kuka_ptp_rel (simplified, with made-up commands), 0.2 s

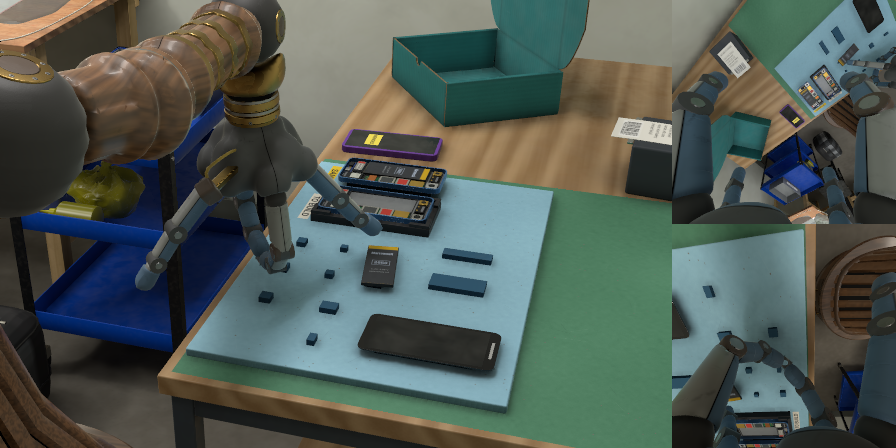R joints 39 79 -104 127 70 -84 -35, 501 -67 40, 4 3 -100, -58 82 0, 9, tips 0 -14 163, 140 0 162, 0 15 164, -137 0 165. L joints -38 110 79 81 -108 -103 42, 738 283 450, 0 0 -100, 0 -100 0, 195, tips 0 110 179, 110 0 179, 0 -110 179, -110 0 179. Torso joints 338. Camera 793 -1040 629, -19 86 -47, 98 22 1

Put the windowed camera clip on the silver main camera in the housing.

R: PTP_REL {A1 -5.63, A2 -0.82, A3 3.25, A4 -6.32, A5 1.52, A6 -2.03, A7 5.92}
R: GRIP(6.1)
L: PTP_REL {A1 -0.06, A2 0.02, A3 -0.04, A4 0.06, A5 -0.02, A6 0.00, A7 -0.01}
